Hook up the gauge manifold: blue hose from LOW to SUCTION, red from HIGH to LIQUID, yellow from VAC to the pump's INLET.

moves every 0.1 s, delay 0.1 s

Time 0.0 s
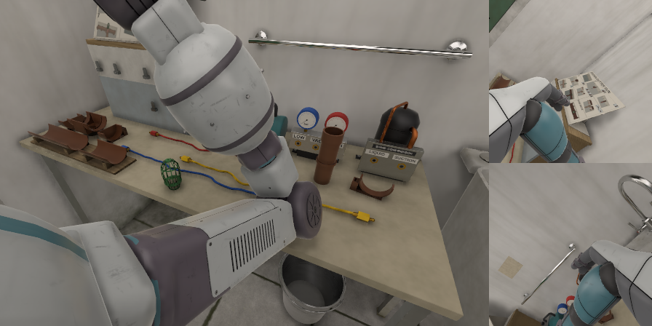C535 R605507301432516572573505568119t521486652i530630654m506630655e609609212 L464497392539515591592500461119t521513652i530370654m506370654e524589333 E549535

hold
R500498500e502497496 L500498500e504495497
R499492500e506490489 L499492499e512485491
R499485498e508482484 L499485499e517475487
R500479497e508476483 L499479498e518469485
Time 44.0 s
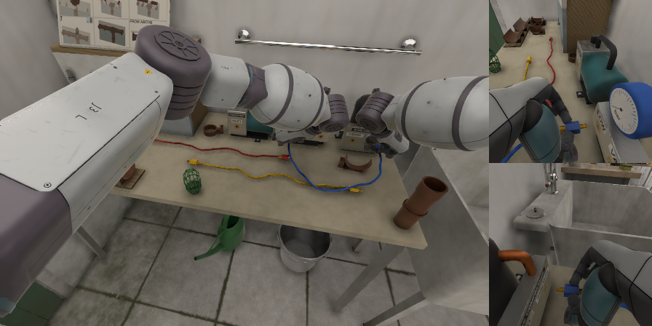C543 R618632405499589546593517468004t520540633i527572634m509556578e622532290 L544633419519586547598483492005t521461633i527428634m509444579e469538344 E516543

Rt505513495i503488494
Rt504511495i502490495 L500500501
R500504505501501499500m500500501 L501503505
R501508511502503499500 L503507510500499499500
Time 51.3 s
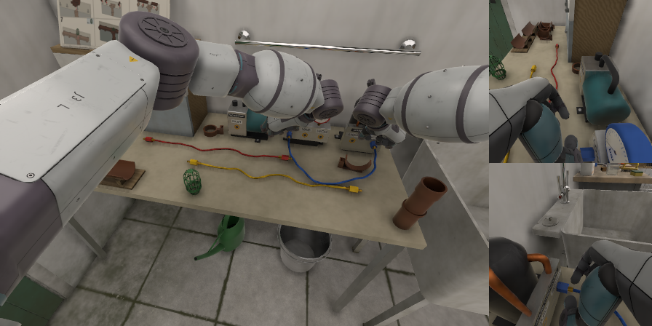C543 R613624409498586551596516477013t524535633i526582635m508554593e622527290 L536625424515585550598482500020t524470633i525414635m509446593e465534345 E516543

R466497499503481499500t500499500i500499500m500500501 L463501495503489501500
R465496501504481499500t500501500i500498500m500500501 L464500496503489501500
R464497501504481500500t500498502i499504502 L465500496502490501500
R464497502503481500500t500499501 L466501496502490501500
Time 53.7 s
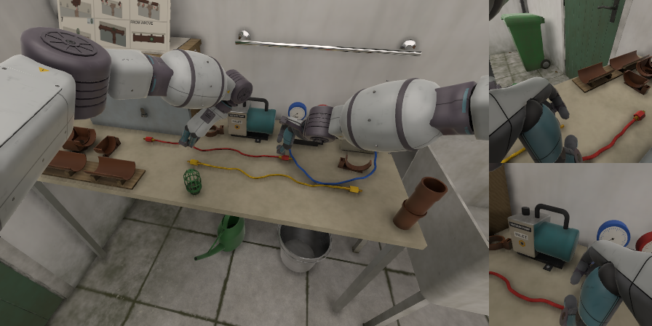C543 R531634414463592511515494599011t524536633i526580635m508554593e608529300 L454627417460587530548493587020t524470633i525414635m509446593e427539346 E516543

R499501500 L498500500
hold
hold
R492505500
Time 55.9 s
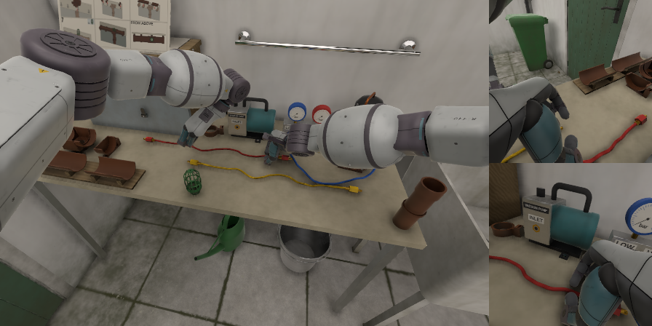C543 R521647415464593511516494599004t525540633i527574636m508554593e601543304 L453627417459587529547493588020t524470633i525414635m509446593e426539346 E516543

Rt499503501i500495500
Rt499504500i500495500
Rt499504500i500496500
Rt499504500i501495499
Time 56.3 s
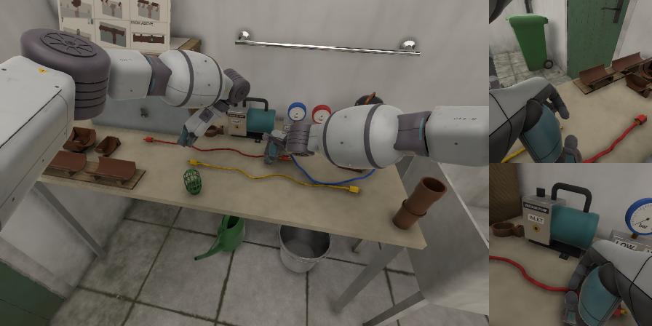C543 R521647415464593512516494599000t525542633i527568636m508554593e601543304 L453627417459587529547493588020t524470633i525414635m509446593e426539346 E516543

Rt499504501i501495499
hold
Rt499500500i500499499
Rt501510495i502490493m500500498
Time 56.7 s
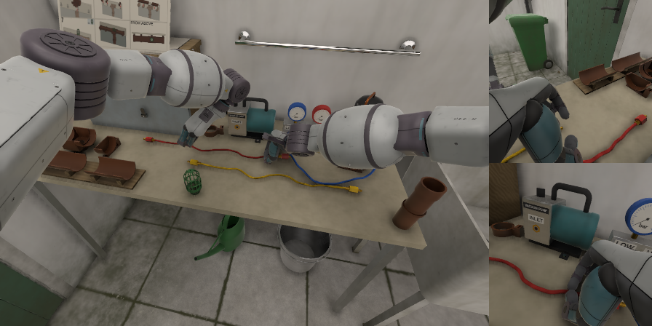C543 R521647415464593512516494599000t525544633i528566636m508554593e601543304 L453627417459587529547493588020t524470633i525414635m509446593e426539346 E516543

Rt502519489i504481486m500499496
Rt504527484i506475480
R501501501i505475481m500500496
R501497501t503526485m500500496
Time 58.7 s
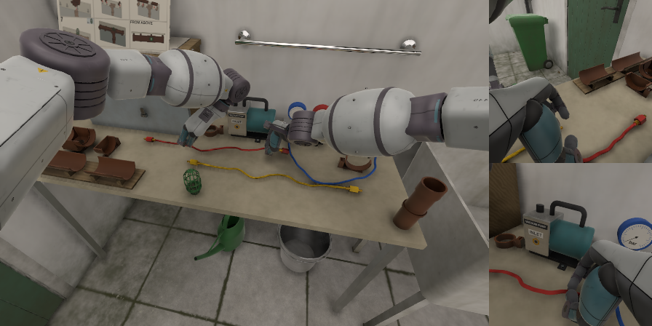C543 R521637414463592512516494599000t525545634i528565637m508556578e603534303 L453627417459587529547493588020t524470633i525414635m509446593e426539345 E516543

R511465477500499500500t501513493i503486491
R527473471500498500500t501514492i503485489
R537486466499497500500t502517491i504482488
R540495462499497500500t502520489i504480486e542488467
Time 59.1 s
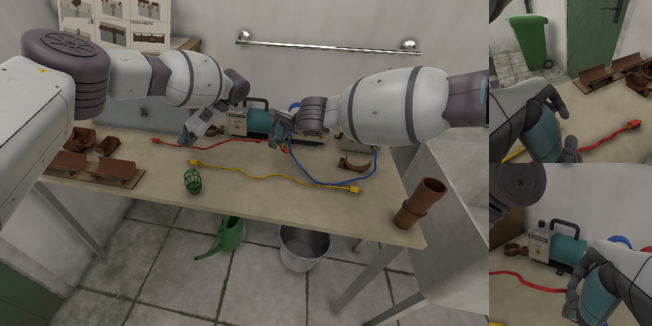C543 R523623408464592512515493599000t525546634i528565637m508556578e613524297 L453627417459587529547493588020t524470633i525414635m509446593e427539346 E516543

R536501459499497500500t503522487i505478484e540495467
R528510455499497500500t503524485i506476481e537503467
R522517452499497500500t504527483i507474479
R519517453500497500500e537526464
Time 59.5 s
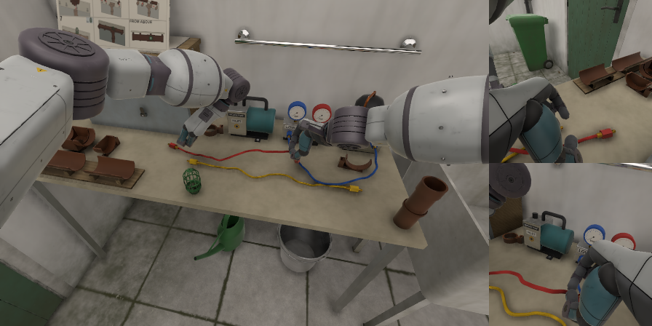C543 R539622388464593510511493599000t525546634i528565637m508556578e630523282 L452627416459587528547493588020t524470633i525414635m509446593e426539346 E516543

R518527451
R516528458499498500500
R512528467500498500500e522532471
R506535477e513538481
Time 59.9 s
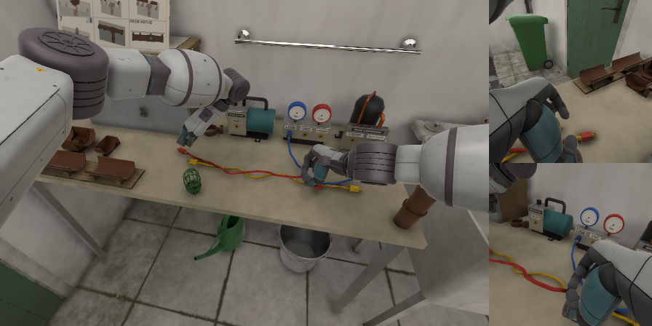C543 R547630368464593510508493599000t525546634i528565637m508556578e643533267 L452626417459586529547493588020t524470633i525414635m509446593e426538345 E516543

R503533489
R500525498t503525484i506475480
R500519500t503521487i505478483m500501499
R500509500t502518490i504481487m500501497
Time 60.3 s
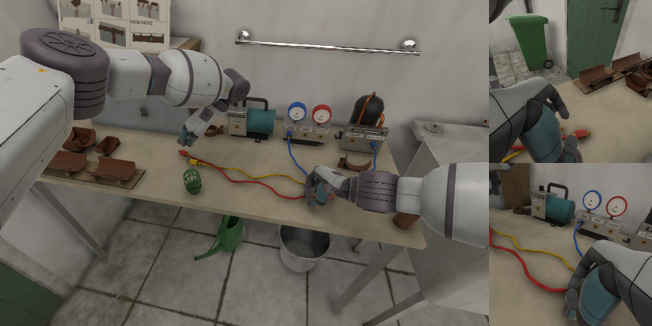C543 R548644362463593509507493600000t525546634i528565637m508556578e646547262 L453626417459587529547493588020t524470633i525414635m509446593e426539346 E516543

Rt501514493i503485490m500501498
Rt501513493m501500500
hold
Rm500499502
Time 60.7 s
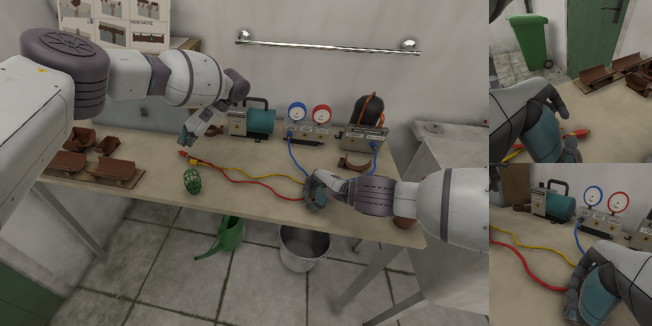C543 R549646362463593509507493600000t525546634i528566637m509557576e646549263 L453626417459587529547493588020t524470633i525414635m509446593e426539346 E516543

Rt501513493i503486490
Rt500506496i501494494m500499504
Rt500494500i499509497m500499507
Rt500486501i498519498m500498511
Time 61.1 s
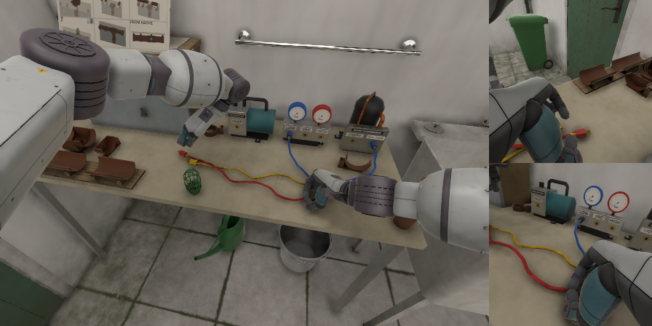C543 R549646362463593509507493600000t525546634i527566637m509556578e646549262 L453627417459587529547493588020t524470633i525414635m509446593e426539346 E516543

Rt499483502i497520499m500500508
Ri498514501m499500508
Rt499492501i499505501m500500505
Rt499495499
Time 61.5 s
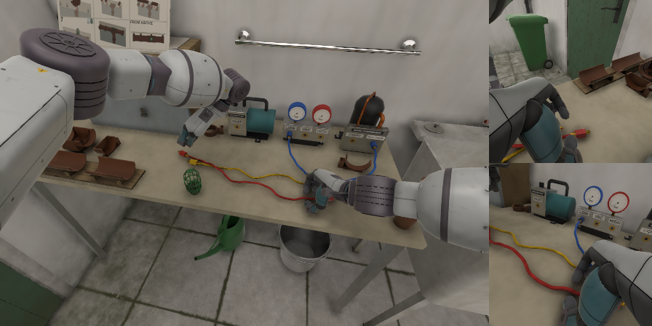C543 R549646362463593509507493600015t525533634i526584635m509555588e646549262 L453627417459587529547493588020t524470633i525414635m509446593e426539346 E516543

hold
R500498500
R500493500t500499500
R500486500t500501500
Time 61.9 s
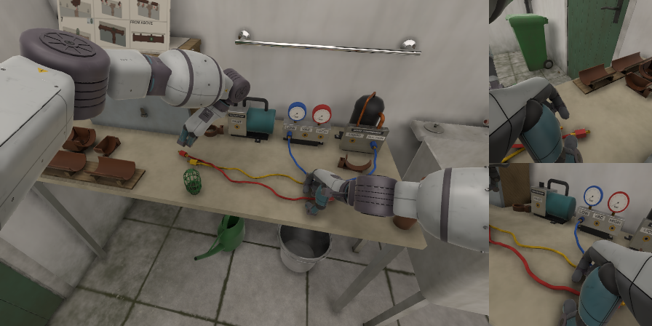C543 R549646362463593509507493600022t524528633i525587635m509554593e646548262 L453627417459587529547493588020t524470633i525414635m509446593e426539346 E516543

R500483501t500502500
R500484502498505501500t500502500 L500500499501500500500
R500486504495510502500 L500501499502500499500
R500487505493514503500e495490508 L499502500502500499500
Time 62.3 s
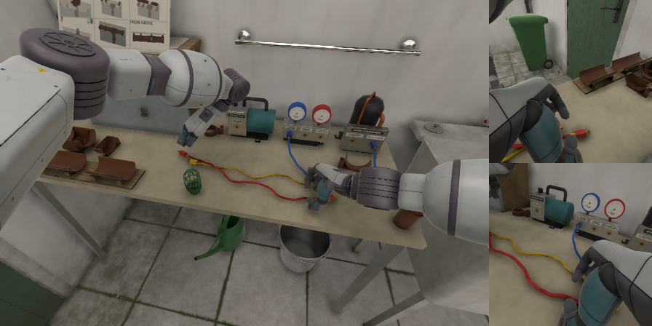C543 R549639363463592509510494599021t524529633i525587635m509554593e647545262 L453627417459586529547492588020t524470633i525414635m509446593e426539346 E516543

R501485505492516503500t500501500e494489509 L499502500502500498500
R501485505492517503500e494490509 L499502499503500498500
R502486505492517502500e493492510 L499502498503501498500
R502487505493518502500e493493510 L499502498503501498500
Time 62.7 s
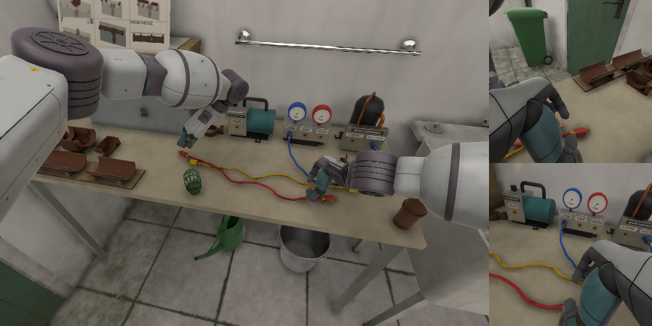C543 R549634364461592508529504596020t524530633i525587635m509554593e645541265 L452627417461586532546489588020t524470633i525414635m509446593e423538345 E516543

R501488504493518503500e493492510 L499501499503500498500
R501490504493518503500e493493510 L500501499502500498500
R502491504494518502500e493494510 L499502499502500499500
R502493503494518502500 L499502499502501499500
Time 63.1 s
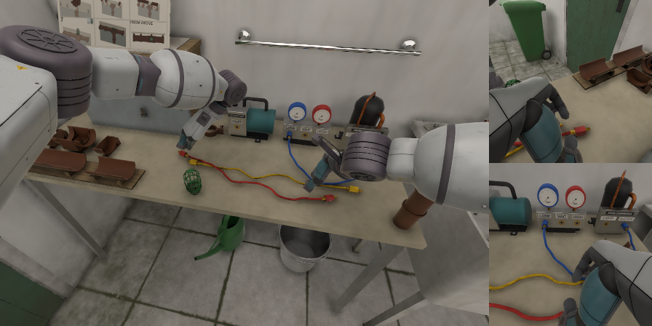C543 R550628366458590509555518581020t524530633i525587635m509554593e642538269 L452628416464586536547483587020t524470633i525414635m509446593e420537344 E516543

R501494502494518502500 L500502499502501498500
R501495502495518502500 L500500499502500498500
R501497502496518502500 L499501499502500499500
R502497502496519502500 L499502499
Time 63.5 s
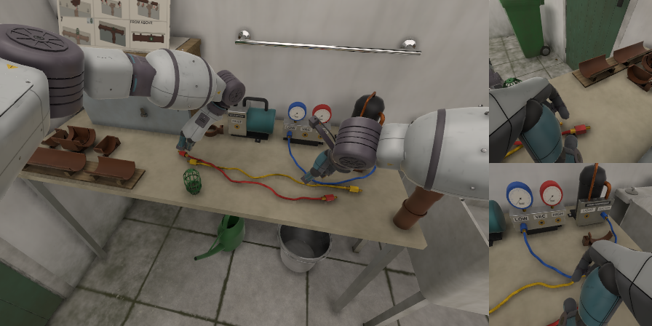C543 R550625367458590512572526565020t524530633i525587635m509554593e639537273 L452628416465585539547480586020t524470633i525414635m509446593e417537344 E516543

R502498501496519502500 L499502499501500499500
R501500500497519501500e489498512 L500502499
R501500499498517500500 L500501499501501499500
R500499500499511500500 L500501499
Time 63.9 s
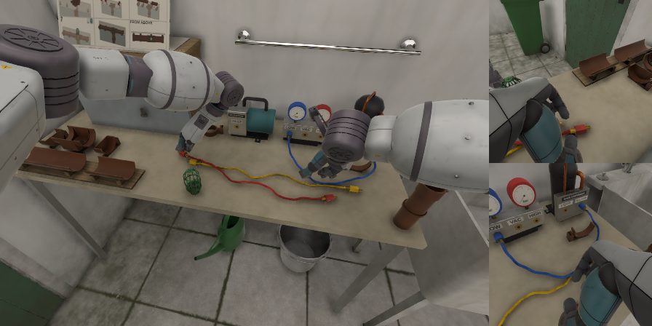C543 R551625368459589519586532540020t524530633i525587635m509554593e636537277 L452629415466585541547477586020t524470633i525414635m509446593e415537343 E516543

L499500499500500500500
hold
R501500500 L501500500
hold
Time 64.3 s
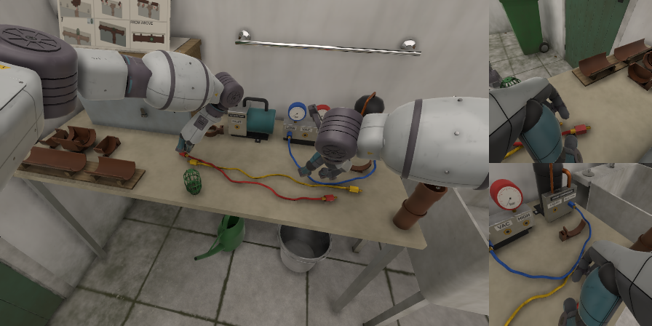C543 R551625368461589523590532528020t524530633i525587635m509554593e634538279 L452629415467585541547477585020t524470633i525414635m509446593e415537343 E516543

hold
R501500500499508500500
R501500499499516500500 L499501499
R500501499499519499500 L499502498
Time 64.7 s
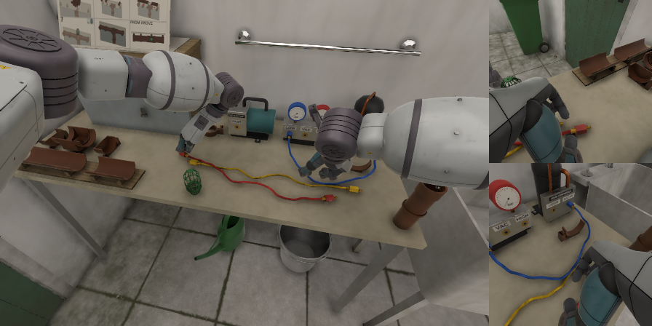C543 R552625368462589524592532524020t524530633i525587635m509554593e633538280 L452630415467585541547477585020t524470633i525414635m509446593e415537343 E516543

R499502499499519499500 L499502498
R499501499499520498500 L500502499500501500500
R500501498499520498500 L500502499
R500502498500519497500e484501514 L500501498499501500500
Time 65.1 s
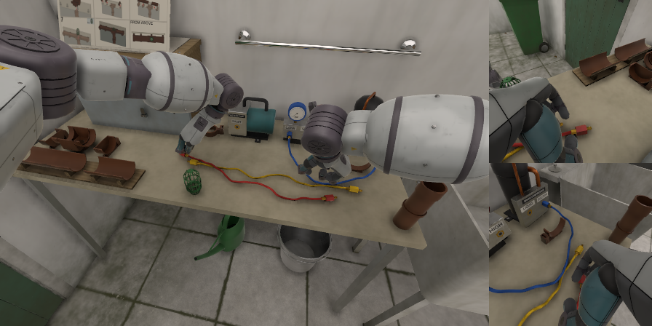C543 R552625368470590532595532500020t524530633i525587635m509554593e629540285 L452630414467585541547477585020t524470633i525414635m509446593e414537343 E516543

R500503498500519497500 L499501498
R499502498500519496500 L499501499499500500500
R498503497500519496500 L499502498498500501500
R499503498500519495500 L500502499498501501500
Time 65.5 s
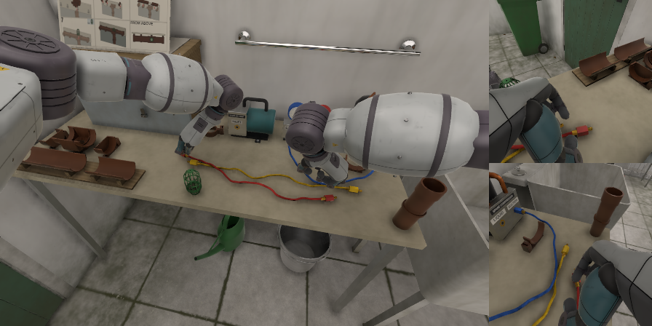C543 R553626367486591539591528469020t524530633i525587635m509554593e622542290 L451631414467585541548478585020t524470633i525414635m509446593e414537343 E516543

R499504498499519495500e481504514 L500502499498501501500
R499505498499518495500e478493516 L500501498
R499504497500518495500e474481518 L500501498499500501500
R498503497500519495500e473476517 L500501498498501502500
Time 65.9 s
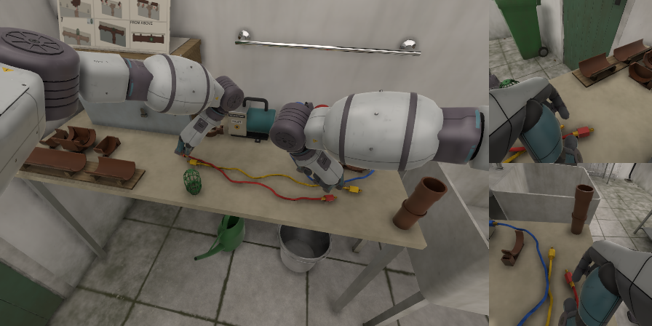C543 R553628366503592540580522444020t524530633i525587635m509554593e614542296 L451632413467586539549481585020t524470633i525414635m509446593e415538343 E516543

R498503497499519495500e472479516 L500502498498501502500
R499504497499518495500 L500502498498501502500
R499504497499518494500e475495513 L499502497498501502500
R499506497499519494500e475493512 L500502497498500502500
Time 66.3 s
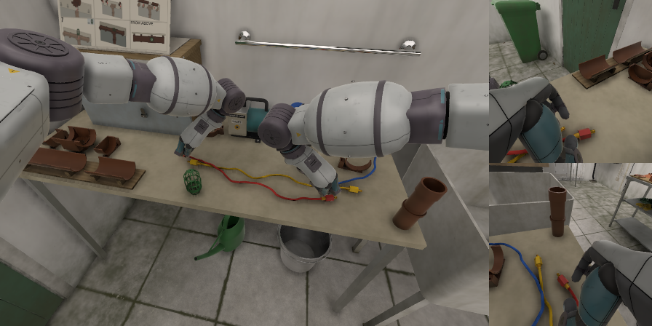C543 R554629365521591537563516424020t524530633i525587635m509554593e603535303 L451633412465586537551484585020t524470633i525414635m509446593e417538344 E516543

R498503498499519495500e477499511 L500502497498500501500
R498504496499518495500 L499502497497501501500
R499504496499518495500 L500502497497501502500
R499505496499517496500 L501503496498501502500
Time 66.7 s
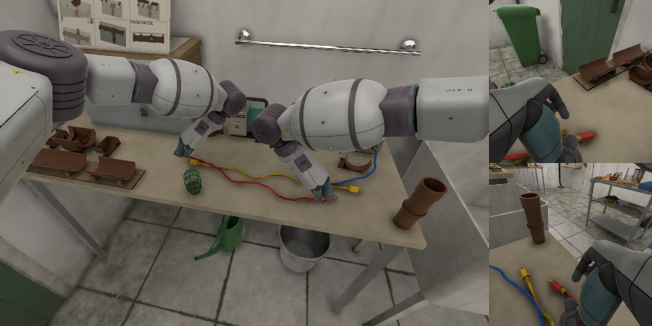C543 R554631363536589528543511410020t524530633i525587635m509554593e594535307 L451633411464586535552488585020t524470633i525414635m509446593e417539344 E516543

R499504498499516497500 L501502496498501502500
R499502498499513497500 L500501497
R499502498499509498500 L500501498499500501500
R500501499500505499500
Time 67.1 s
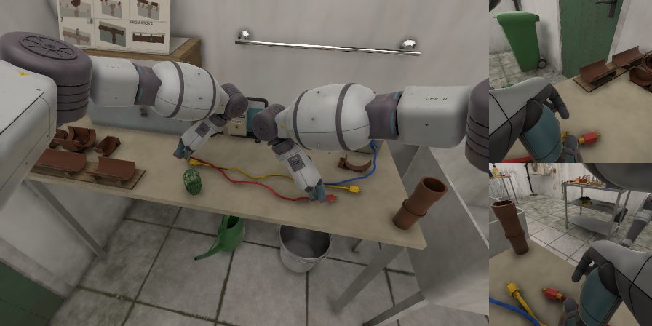C543 R554633361547587515518507402020t524530633i525587635m509554593e590540309 L451634409462587532553492584020t524470633i525414635m509446593e418540344 E516543

hold
hold
hold
R508505501 L495505505500499500500
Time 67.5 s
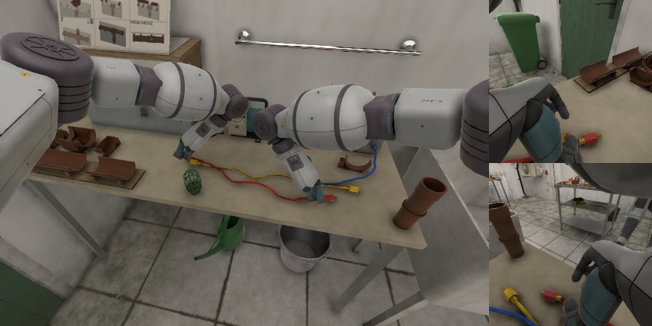C543 R554633361549586513514507401020t524530633i525587635m509554593e590541309 L451634409461587532553493584020t524470633i525414635m509446593e419540344 E516543

R517511502 L489511511500498500500
R523517502499500500500 L486516515500497500500
R524520502 L486518516500497501500
R518521502 L490520511500498501500
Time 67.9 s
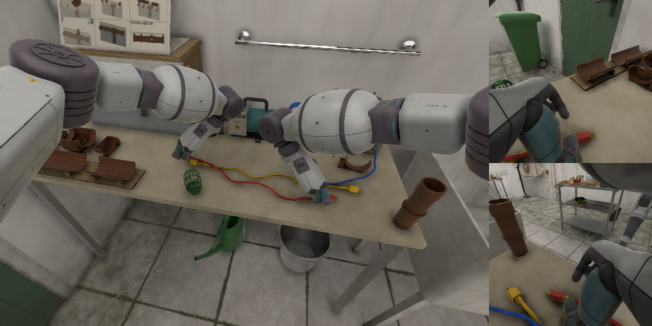C543 R560637362549586513514507401020t524530633i525587635m509554593e592543308 L447638413460587530551493586020t524470633i525414635m509446593e421543345 E516543

R510519501 L495519506501499500500
R503516500 L498516502
R501512499 L499512500
R500507500 L500507499500500500500
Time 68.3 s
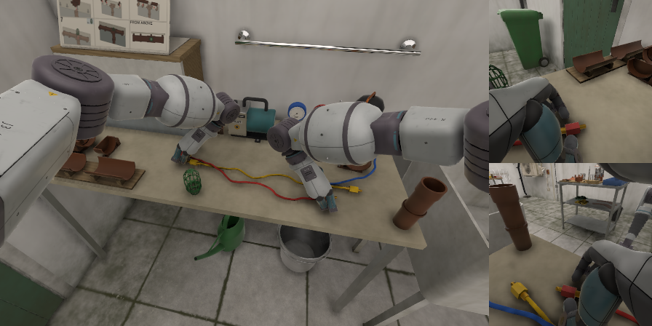C543 R565645362549586512514506401020t524530633i525587635m509554593e593548307 L444646416459586530549493587020t524470633i525414635m509446593e424549345 E516543

L500503500
hold
hold
hold
Rt500501500i500498500 Lt500499500i500501500
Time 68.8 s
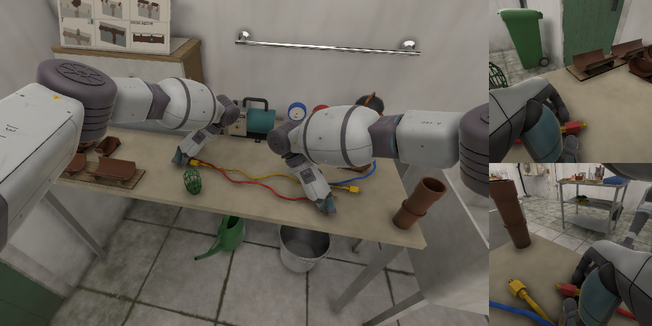C543 R565647362549586512514506401019t524530633i525586635m509554593e593549308 L444648416459586529549494587020t524470633i525414635m509446593e424550345 E516543

Rt500504500i500495500 Lt500495500i500504500
hold
Rt500504500i500495500 Li500504501
Ri500495500 Lt500498500i500504501
Rt500502500i500495500 Li500504501
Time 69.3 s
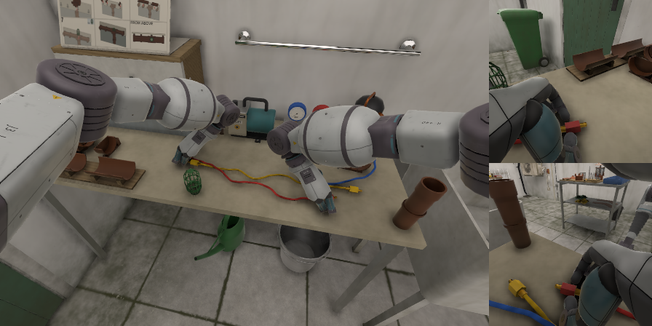C543 R565647362549586513514507401013t524534633i526581635m509554593e593549308 L444648416459586529549494587013t524465633i526418635m509446593e424550345 E516543

Rt500502500i501495500 Lt500498500i501504500
Rt500503500i501495500 Lt500497500i501505500
Rt500503500i501495500 Lt500497500i500505500
Rt500503498i500496498 Lt500502500
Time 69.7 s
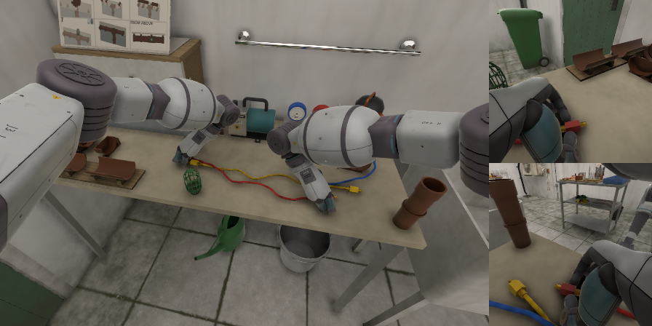C543 R565647362549586513514507401008t524536633i527576636m509554593e593549308 L444648416459586529549493587009t524464633i527422635m509446593e424550345 E516543

Rt501513494i502487493m500500497 Lt500497499i500504499
Rt503522489i504479487m500499496 Lt502486494i503513493m500500497
Rt503527487i505476485 Lt503476489i505521488m500501496
Rm500500496 Lt503473487i505523486
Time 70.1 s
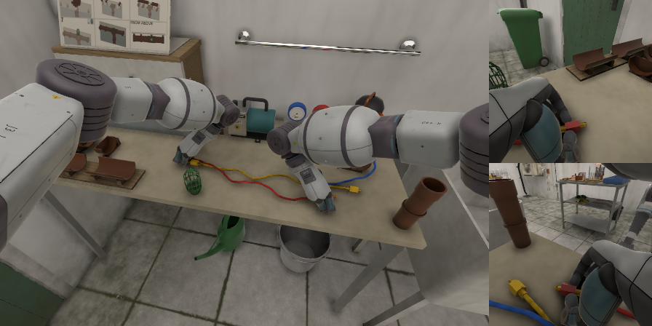C543 R565647362549586513514507401004t524538633i528572634m509554590e593549308 L444648416459586530549493587006t524462633i527427634m509446591e424550345 E516543

R499499500t504527486i504478487m500500496 Lm500500496
R499497500m500500496 L500498500t504473486m500500496
R500494500m500500496 L500494500m500500496
R500489500 L500489500t504474487i504520489m500500496
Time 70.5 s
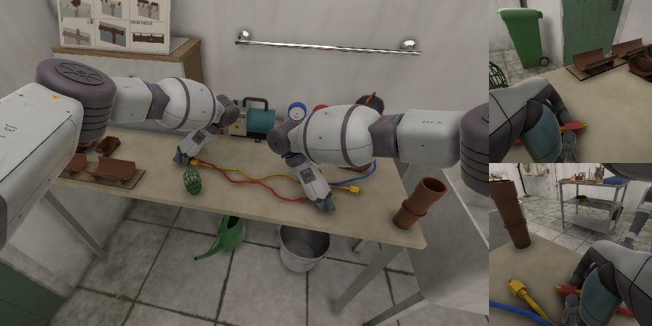C543 R565646362549586513514507401004t522538633i527572634m509554585e593548308 L444647416459586530549493587004t523462633i527428633m509446586e424550345 E516543

R500484500m500500496 L501484499t503478489i503517491m500500496
R500479500500501500500 L500479499t503482492i502514494m500500496
R500478500i505477486m500501497e502483500 L500477500t504486494i501510496m500500496
R500485500e501487500 L500485500t504488494m500500496
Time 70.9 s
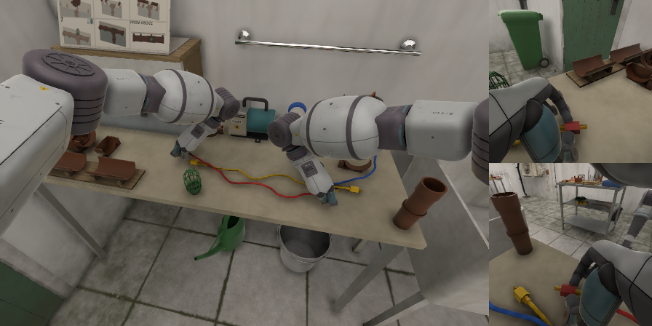C543 R565640362549586512513507401004t522538633i527572634m509554581e594544307 L444641416459586530549493587004t521461633i529428633m509446582e422546345 E516543

Re501497500 Lt504487494m500499498
Rm500501499
Lm500498499
hold
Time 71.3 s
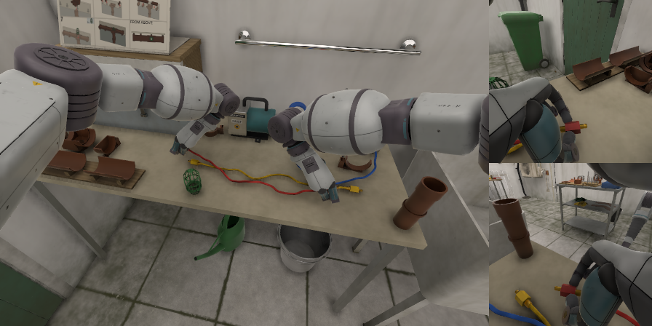C543 R565636362549586512513507401004t522538634i527572634m509555580e595541307 L444637416459586530549493587005t522462634i528428634m509446579e421544344 E516543

L500499500
L500499500
L500499500
hold
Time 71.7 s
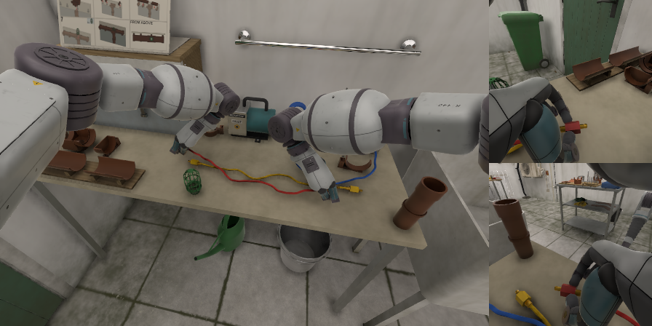C543 R565636362549586512513507401005t522538634i527572634m509556579e595541307 L444637416459586530549493587006t522462634i528428634m509444578e421544345 E516543

hold
hold
R503490502501497501500 L505488500501503499500
R507479505503494502500 L511475501501506498500e495478499
R510469506504491502500 L516463500502509497500t504485493i501511495m500500501e491472498
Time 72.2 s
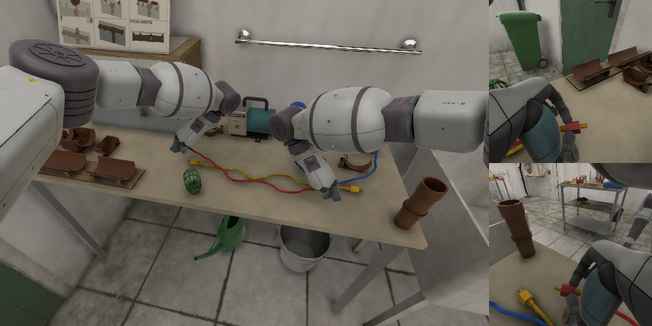C543 R565635362548587513515507401005t522538634i527572634m509556579e596540306 L445635416460586531550493586006t522462634i528428634m509444578e420542344 E516543

R511466506505489503500 L519458499502511497500e490471497
R513462508505488503500 L521455500503512496500
R514460510505487502500 L524455501503513496500t504482492i502513494
R515461511505486502500 L526457500502514497500t505480490i503515492
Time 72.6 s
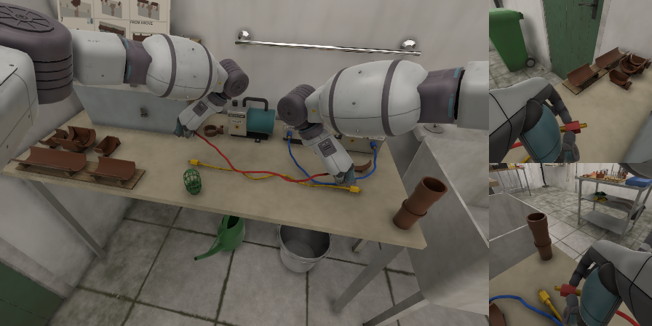C543 R570621366542587527529515406005t522538634i527572634m509556579e604528302 L453618417470587540563487577006t523462634i527428634m509444579e416530343 E516543

R516462512504485501500 L530459499502515498500
R518466513503484500500 L533465498501516498500t504483492i502513494m500500499
R518472514502483500500 L536474497500517499500t504487494i502509496
R519482515501482499500 L537484497500517500500
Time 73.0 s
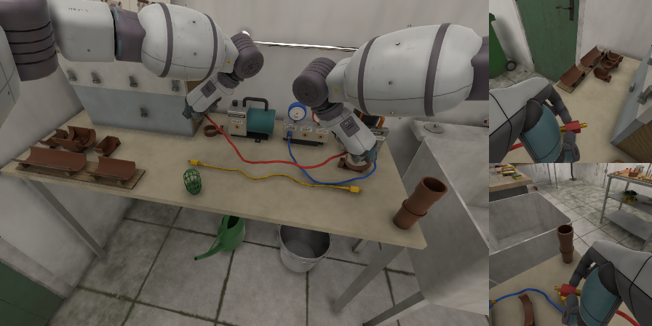C543 R577603373531585542552521417005t522538634i527572634m509556579e612517296 L468599416485586548579482558006t523462634i527428634m509444578e415519342 E516543

R519491516499482498500e510487490 L538492497499517500500e515490501
R519501516498482497500 L538499496498517501500e519492503
R519506516498482497500 L538503495498517502500t502485493i501511495m500500501
R519512515497482498500 L539510494498517502500t502486494i501509496
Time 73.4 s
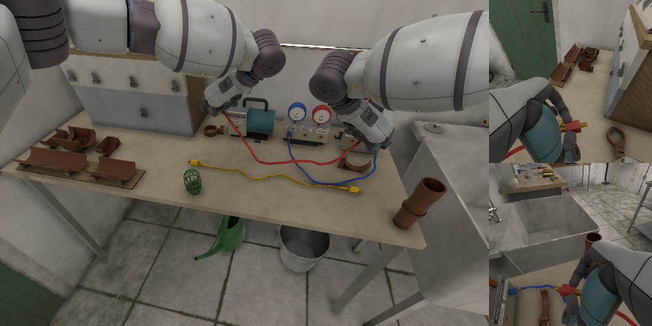C543 R585600380521585547573518434005t522538634i527572634m509556579e616512291 L485597414496587549592484536006t524462634i528428634m509444578e421515343 E516543

R519518515497483498500 L540515494498517501500
R517524515498483498500 L540522493499517501500
R516528515498483498500 L538529493499516501500t503485493i502511495
R514529513499485499500 L534532493499514501500t503482492i502513494
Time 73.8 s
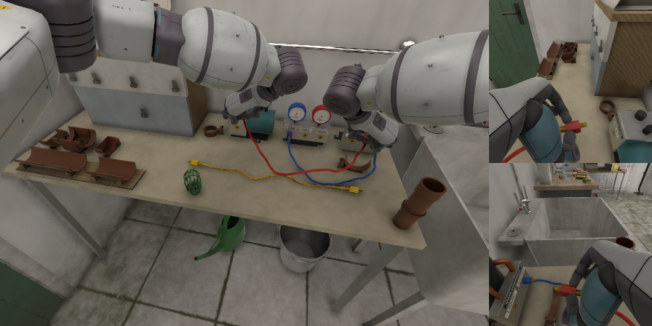C543 R592609387512587548588513455005t522538634i527572634m509556579e620514289 L503605411506588547598487512006t524462634i527428634m509444579e430517344 E516543

R511529511500488499500 L529530494499512501500t504480490i503516492
R508524508500491500500 L522525495500509500500t504477488i503518490e514508502
R504518506500494500500 L516518496500507500500t504475487i503520489
R502510502500497500500 L508509497t505473485i501522487
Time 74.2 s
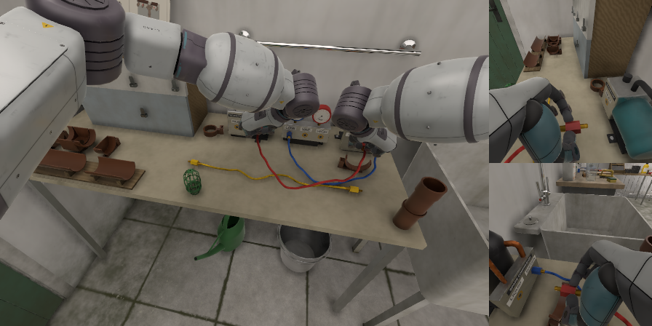C543 R596619391504588548594512469005t522538634i527572634m509556579e622519288 L514616409512589544599488496005t523461634i531429634m509444579e439522346 E516543

Lt506475486i501520488
Lt506479489i501517491m500500498
R500500500 Lt506482491i502514493m500499497
Lt504486493i501510495
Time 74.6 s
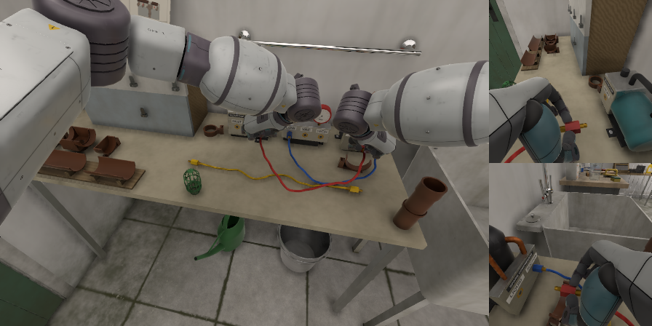C543 R597620391503588548595512471005t522538634i527572634m509556579e623521288 L516618408513589544599488494005t523461634i528428634m509444578e441523346 E516543

Lt504487494m500500499
Li500509496m500501501
L500500500
hold
